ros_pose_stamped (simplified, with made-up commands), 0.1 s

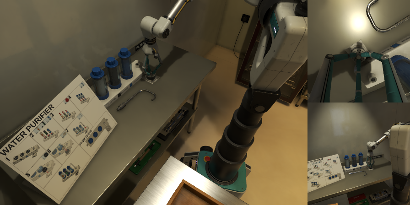R 512 -280 45, 0 0 -100, 100 7 0, 17, tips 0 -16 199, 13 7 199, -13 7 199. Base. Camera 270 683 884, 15 -65 -74, -97 -23 0
pose: {position: {x: 0.5115, y: -0.2803, z: 0.0449}, orientation: {x: 0.681, y: 0.733, z: 0.001, w: 0.002}}
gripper: {position: 0.0170}
thumb: {thumb_x: 0.0000, thumb_y: -0.0156, thumb_z: 0.1987}
index: {index_x: 0.0129, index_y: 0.0073, index_z: 0.1986}
middle: {middle_x: -0.0126, middle_y: 0.0066, middle_z: 0.1987}
base: {forward: 0.0000, left: 0.0000, turn_left: 0.000}

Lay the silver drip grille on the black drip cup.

pose: {position: {x: 0.5104, y: -0.2808, z: 0.0456}, orientation: {x: 0.681, y: 0.733, z: 0.000, w: 0.002}}
gripper: {position: 0.0323}
thumb: {thumb_x: 0.0000, thumb_y: -0.0229, thumb_z: 0.1990}
index: {index_x: 0.0189, index_y: 0.0113, index_z: 0.1996}
middle: {middle_x: -0.0194, middle_y: 0.0116, middle_z: 0.1990}
base: {forward: 0.0001, left: -0.0001, turn_left: 0.000}
